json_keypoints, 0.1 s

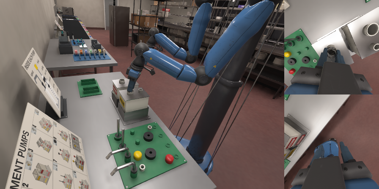R 373 -340 224, 15 -6 -99, -35 -94 1, 54. L 520 43 193, 19 -7 -98, -37 -93 0, 28. Base. Camera 591 757 589, -17 -84 -52, -99 14 9
{"right": {"points": [354.8, -332.5, 342.4, 385.6, -305.5, 223.7, 360.0, -374.5, 224.2]}, "left": {"points": [498.0, 51.4, 310.2, 511.3, 20.2, 192.6, 529.0, 65.1, 192.6]}, "base": [0.0, 0.0, 0.000]}

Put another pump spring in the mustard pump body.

{"right": {"points": [354.8, -332.7, 342.3, 385.6, -305.6, 223.6, 360.2, -374.7, 224.1]}, "left": {"points": [497.9, 51.4, 307.0, 512.5, 22.8, 189.4, 528.1, 62.3, 189.4]}, "base": [0.1, 0.1, -0.001]}
